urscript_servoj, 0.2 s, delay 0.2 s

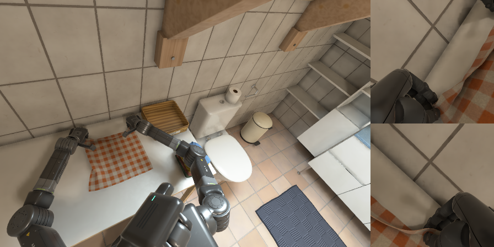R joints 65 25 -61 69 30 -52 39, 699 -147 20, 22 0 -97, 97 13 22, 0, tips 15 41 124, 21 54 126, 4 48 125, -13 47 122, -27 49 110. L joints 67 22 -62 62 52 -43 4, 703 113 19, 22 -3 -97, -84 50 -21, 0, tips 14 -43 124, 21 -56 126, 4 -52 125, -13 -48 122, -27 -50 109. Torso joints 249. Base. Camera 33 90 994, 45 -47 -76, -48 -84 23
servoj([1.1271, 0.4320, -1.0733, 1.2112, 0.5181, -0.8993, 0.6732]) # right
rq_move(255) # right
set_thumb([0.015, 0.041, 0.124]) # right
set_index([0.021, 0.054, 0.126]) # right
set_middle([0.004, 0.048, 0.125]) # right
set_ring([-0.013, 0.047, 0.122]) # right
set_little([-0.027, 0.049, 0.110]) # right
servoj([1.1703, 0.3903, -1.0797, 1.0745, 0.9051, -0.7484, 0.0676]) # left
rq_move(255) # left
set_thumb([0.014, -0.043, 0.124]) # left
set_index([0.021, -0.056, 0.126]) # left
set_middle([0.004, -0.052, 0.125]) # left
set_ring([-0.013, -0.048, 0.122]) # left
set_little([-0.027, -0.050, 0.109]) # left
set_torso([0.249])
set_base([0.000, 0.000, 0.0000])

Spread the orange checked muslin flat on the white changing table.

servoj([1.1391, 0.4228, -1.0725, 1.1873, 0.5497, -0.9082, 0.6500]) # right
set_thumb([0.016, 0.053, 0.119]) # right
set_index([0.020, 0.045, 0.123]) # right
set_middle([0.004, 0.045, 0.124]) # right
set_ring([-0.013, 0.048, 0.122]) # right
servoj([1.1833, 0.3837, -1.0763, 1.0456, 0.9412, -0.7689, 0.0411]) # left
rq_move(254) # left
set_thumb([0.016, -0.047, 0.122]) # left
set_index([0.021, -0.051, 0.124]) # left
set_middle([0.005, -0.051, 0.124]) # left
set_base([0.000, 0.000, -0.0001])
